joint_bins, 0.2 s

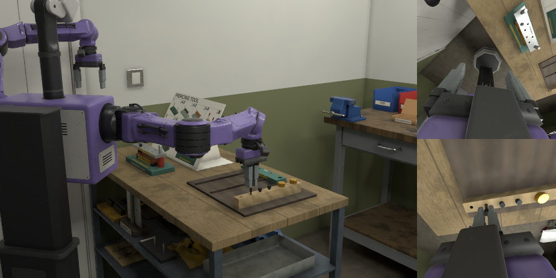R joints 85 131 90 117 -57 -103 -29, 222 -594 86, 1 0 -100, 73 -68 1, 11. L joints 151 20 54 86 1 -110 83, 461 89 361, 0 0 -100, 0 -100 0, 94. Torso joints 750. Base. Camera -1212 -800 621, 94 23 -26, 23 -97 -1

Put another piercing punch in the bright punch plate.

113 125 164 131 159 105 149 1 128 128 128 128 128 128 128 255 128 128 128 128
